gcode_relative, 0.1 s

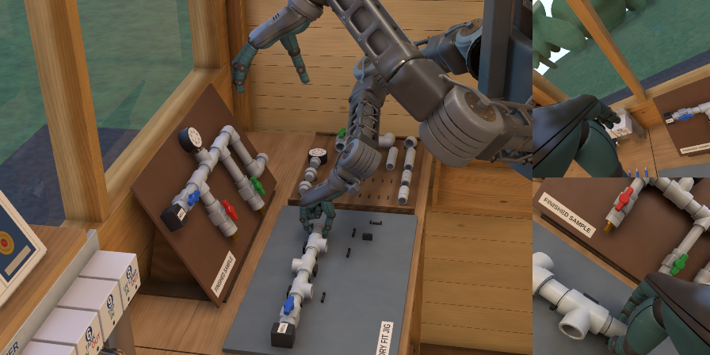R 451 -158 37, 0 0 -100, 94 -34 0, 10, tips 15 28 124, 15 62 125, 7 44 63, -10 42 56. L 567 143 554, 0 0 -100, -100 0 0, 96, tips 15 12 123, 21 -106 124, 4 -106 125, -13 -107 122. Base. Camera 686 1536 1107, -6 -88 -47, -99 10 -5

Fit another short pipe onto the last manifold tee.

T1 G91 G1 X0.8 Y2.1 Z0.0 A0.0 B0.0 C0.0 S0.0
